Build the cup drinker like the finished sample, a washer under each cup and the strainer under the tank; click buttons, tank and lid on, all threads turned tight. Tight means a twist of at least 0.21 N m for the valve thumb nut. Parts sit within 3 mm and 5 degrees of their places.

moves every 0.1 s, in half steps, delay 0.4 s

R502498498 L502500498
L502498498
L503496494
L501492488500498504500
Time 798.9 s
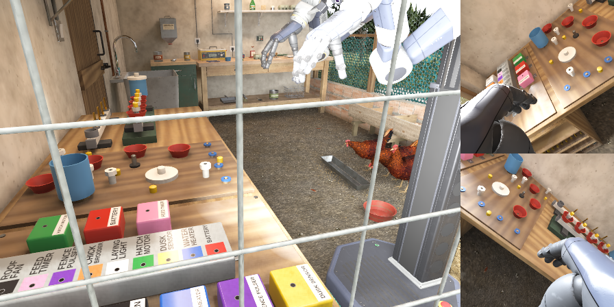C522 R541529516500600500404500472096t515488623i521606624m504606625r487607622l472604602e588520585 L549526425500600500596500528096t515512623i521394624m504394625r487393622l472396602e612526472

L498490482499496506500e494502485
L497486475499496506500e490504479
L497482471499494506500e487502474
L496476465499492508500e483502470
L497474457497492510500e484504466
L498470451497492512500e484504460
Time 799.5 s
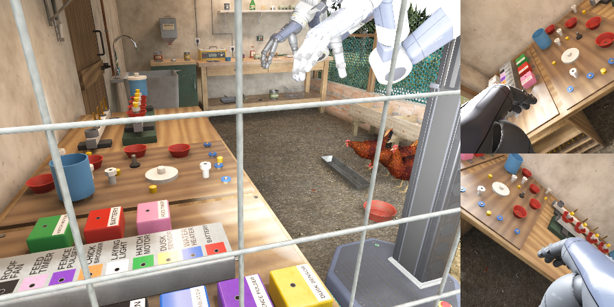C522 R541529516500600500404500472096t515488623i521606624m504606625r487607622l472604602e588520585 L549525422498600499596502529096t515512623i521394624m504394625r487393622l472396602e611526470

L500468448496492514500e483504454
L502466444494490513500e486504450
L503464438495490511500e486504444
L506462434494488513500e487504436
L512462433492488513500e492506433
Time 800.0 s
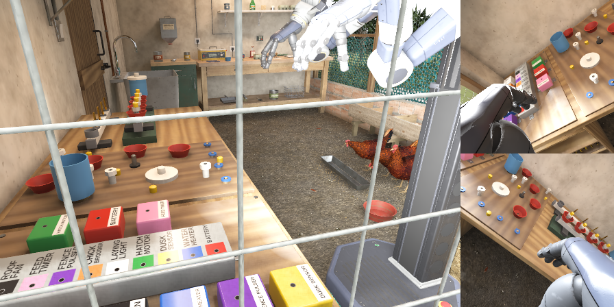C522 R541529516500600500404500472096t515488623i521606624m504606625r487607622l472604602e588520585 L546518411489599497593511536096t515512623i521394624m504394625r487393622l472396602e606526460

L516462431493488511500e498506431
L518464430493490511500e502504428
L522468430491490511500e509506425
L528468431491488509500e515506421
L532470431491488507500e519504420
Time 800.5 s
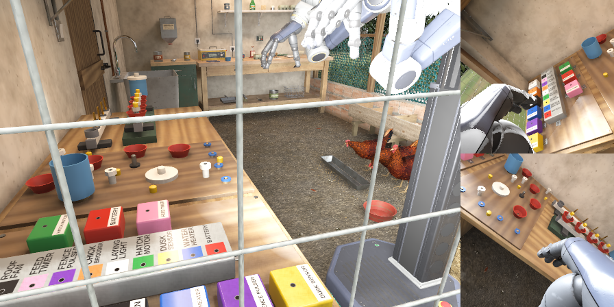C522 R541529515500600500404500472096t515488623i521606624m504606625r487607622l472604602e588520585 L548507392478597488586525545096t515512623i521394624m504394625r487393622l472396602e604528442

L536474432491490507500e527504423
L540480434491490505500e535506424
L544486437494490501500e541504424
L547492441494490499500e549504427
L551496443494490499500e554504434
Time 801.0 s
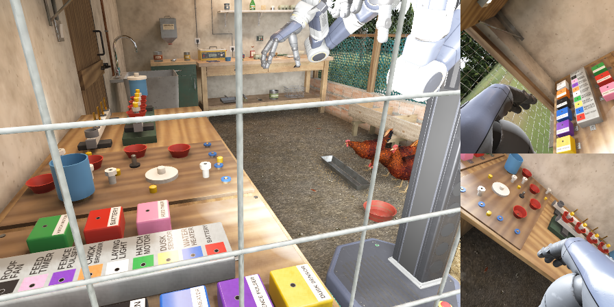C522 R541529515500600500404500472096t515488623i521606624m504606625r487607622l472604602e588520585 L553499374473594479579535551096t515512623i521394624m504394625r487393622l472396602e608529421

L555502446496490498500e559504438
L556508450498490496500e565504443
L558514452501492494500e570504450
L559520457503492494500e574504456
L563524461503490492500e575504464
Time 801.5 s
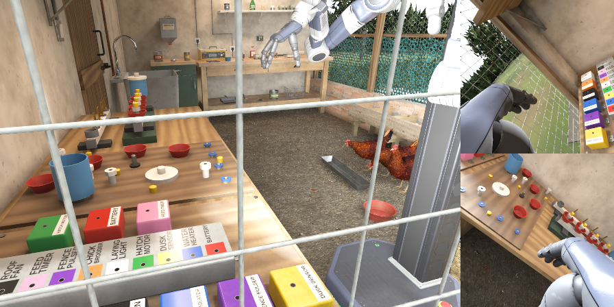C522 R541529515500600500404500472096t515488623i521606624m504606625r487607622l472604602e588520585 L566497357475592470574538556096t515512623i521394624m504394625r487393622l472396602e622530402

L564528465505490493500e574502470
L564532471507490493500e575502478
L565536475509490493500e574502484
L565536479511490493500e572500490
L562538485511490493500e569500496
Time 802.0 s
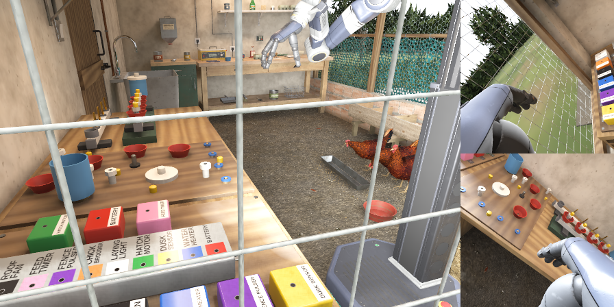C522 R541529515500600500404500472096t515488623i521606624m504606625r487607622l472604602e588520585 L583503344484594470571532563096t515512623i521394624m504394625r487393622l472396602e642531390

L562538489513492493500e564500499
L559538493513492493500e560500503
L557536495513490493500e558498507
L555534498513490495500e553498510
L550532502512492497500e547500511
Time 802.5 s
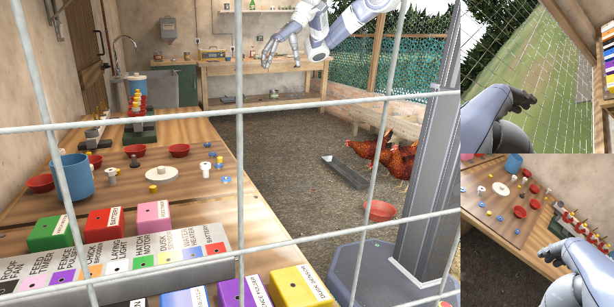C522 R541529515500600500404500472096t515488623i521606624m504606625r487607622l472604602e588520585 L599513339492597478566522571096t515512623i521394624m504394625r487393622l472396602e662532388

L546530505512492497500e543500513
L541526507512492497500e537498512
L538524506510494497500e533498512
L532522506508496499500e527500511
L525516507508496499500e521500510
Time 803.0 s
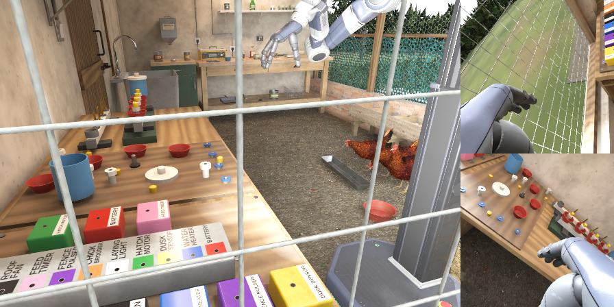C522 R541529515500600500404500472096t515488623i521606624m504606625r487607622l472604602e588520585 L615524338498600491560509579096t515512623i521394624m504394625r487393622l472396602e676532392

L521512506506496499500e517498508
L518510504504496498500e513500508
L512506503e507500505
L506502503502500500500e504500500
hold
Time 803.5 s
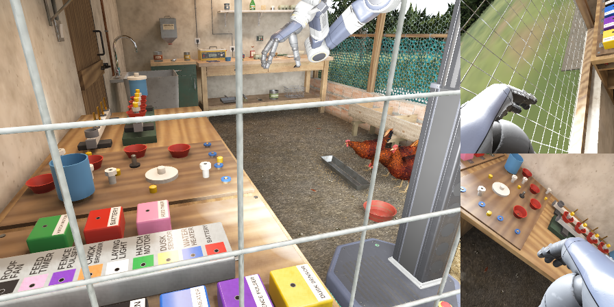C522 R541529515500600500404500472096t515488623i521606624m504606625r487607622l472604602e588520585 L622529340500600498557502582096t515512623i521394624m504394625r487393622l472396602e683532395

L502498502
hold
hold
hold
hold
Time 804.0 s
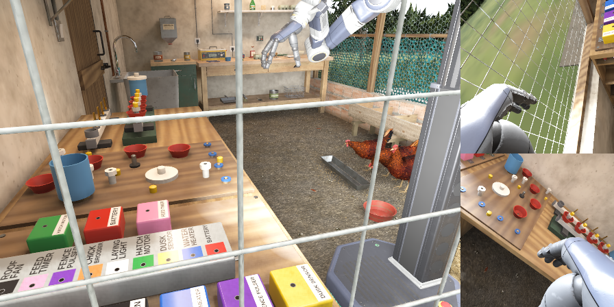C522 R541529515500600500404500472096t515488623i521606624m504606625r487607622l472604602e588520585 L624530340500600500556500583096t515512623i521394624m504394625r487393622l472396602e685532395

L504498502
hold
hold
L502498502
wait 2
Rr500499500
Ri501500500m501500500r500482501l500495503
Ri502500500r501452490l503467506
Ri502500500m502500500r502438461l507440489
Rr502458450l507444459
Rr501484463l502473455
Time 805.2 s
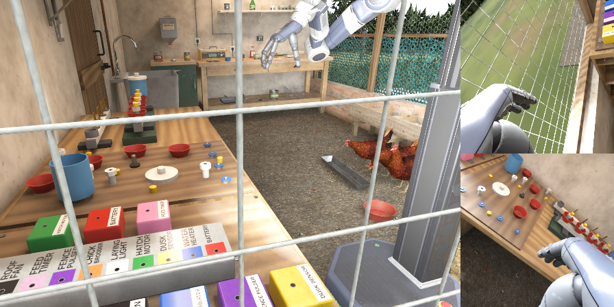C522 R541529515500600500404500472096t515488623i521606624m504606625r487605622l472604602e588520585 L624530341500600500556500583096t515512623i521394624m504394625r487393622l472396602e685532395

Rr501498482l501496474
Rl500501493
Rr500500498l501500498
Rr500500498 B503498501
Rl501500498 B509494503
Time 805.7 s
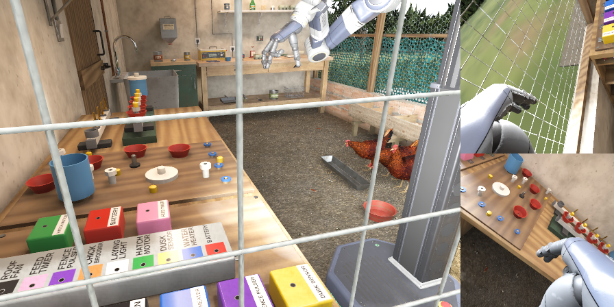C522 R541529515500600500404500472096t515488623i523606624m506606625r490540571l478539564e588520585 L624530341500600500556500583096t515512623i521394624m504394625r487393622l472396602e685532395

Rl500500498 B516489505
Rr500501499l500500498 B523484507
B530479509
Rl500500499 B536475511
B541472513
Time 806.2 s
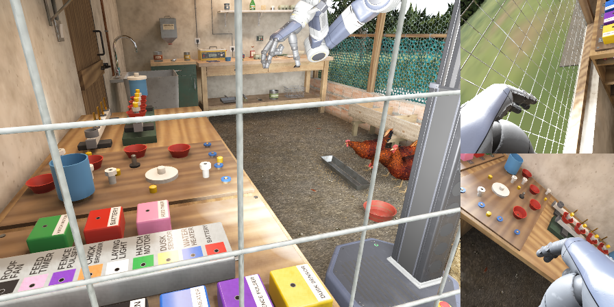C522 R539528515500600500404500472096t515488623i523606624m506606625r490539567l479539562e583520586 L623530341500600500555500583096t515512623i521394624m504394625r487393622l472396602e681532397

B546470514
B550467515
B553465516
B555463517
B557462518
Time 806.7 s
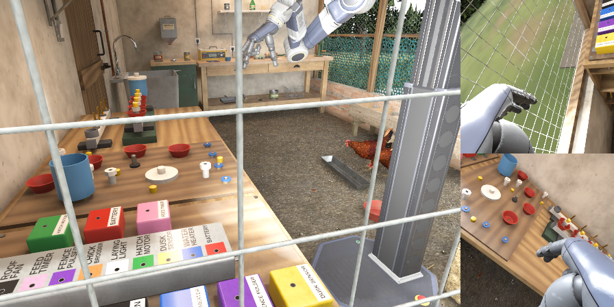C522 R516529517500600500405500468096t515488623i523606624m506606625r490540566l479539560e555520590 L607530347500600500552500585096t515512623i521394624m504394625r487393622l472396602e662532405

B558461518
B558461518
B557461517
B554463517
B551466516
